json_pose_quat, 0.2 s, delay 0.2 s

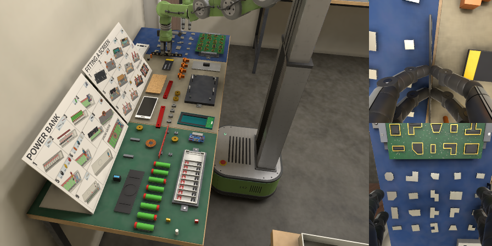R 447 -335 138, 0 0 -100, 0 100 0, 126, tips 18 -74 147, 18 74 147, -18 74 147, -18 -74 147. L 544 -162 20, 0 0 -100, -6 100 0, 0, tips 18 6 147, 18 -8 146, -18 -7 146, -18 7 146. Base. Camera 224 1300 899, 10 -71 -69, -99 -15 1
{"right": {"position": [0.447, -0.335, 0.138], "rotation": [0.001, 0.000, -1.000, 0.000], "gripper": 0.126, "thumb": [0.018, -0.074, 0.147], "index": [0.018, 0.074, 0.147], "middle": [-0.018, 0.074, 0.147], "ring": [-0.018, -0.074, 0.147]}, "left": {"position": [0.544, -0.162, 0.020], "rotation": [0.001, 0.028, -1.000, -0.001], "gripper": 0.000, "thumb": [0.018, 0.006, 0.147], "index": [0.018, -0.008, 0.146], "middle": [-0.018, -0.007, 0.146], "ring": [-0.018, 0.007, 0.146]}, "base": [0.000, 0.000, 0.000]}

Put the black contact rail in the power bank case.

{"right": {"rotation": [0.000, 0.000, -1.000, 0.000]}, "left": {"position": [0.544, -0.162, 0.023], "rotation": [0.000, 0.028, -1.000, -0.001], "thumb": [0.018, -0.006, 0.141], "index": [0.018, 0.008, 0.139], "middle": [-0.018, 0.008, 0.139], "ring": [-0.018, -0.009, 0.138]}}
